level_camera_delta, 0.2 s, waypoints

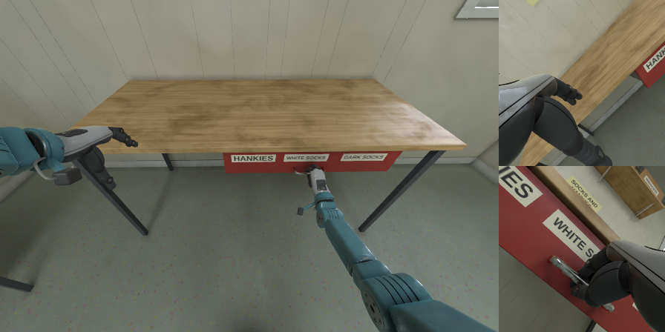R 252 557 521, -1 50 87, 0 -87 50, 0, tips 15 43 123, 21 49 123, 5 47 121. L -303 294 306, 3 97 26, -8 26 -96, 96, tips 15 10 123, 21 -104 125, 4 -105 125. Base. Head 0 45. Camera 1226, 0 71 71, 100 0 0

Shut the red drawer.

R500498499500500500508t500490502i500511502m499513504 L500499499500499500499t500500500i500501501m500500499 B500500500
